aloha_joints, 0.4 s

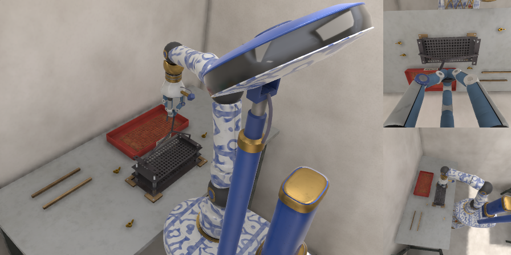R joints 22 7 0 98 0 75 -80, 428 -150 317, -1 0 -100, 53 85 0, 0, tips 0 -6 147, 6 3 147, -5 3 147. Torso joints 526. Base. Camera -316 699 1130, 48 -63 -61, -76 -64 7
[0.393, 0.118, 0.008, 1.713, -0.004, 1.315, -1.394, 0.00, 0.000, -0.006, 0.147, 0.006, 0.003, 0.147, -0.005, 0.003, 0.147, 0.526, 0.000, 0.000, 0.000]

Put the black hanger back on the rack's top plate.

[0.392, 0.118, 0.008, 1.720, -0.003, 1.307, -1.394, 0.02, 0.000, 0.005, 0.140, -0.010, -0.006, 0.137, 0.011, -0.006, 0.137, 0.526, 0.000, 0.000, 0.000]
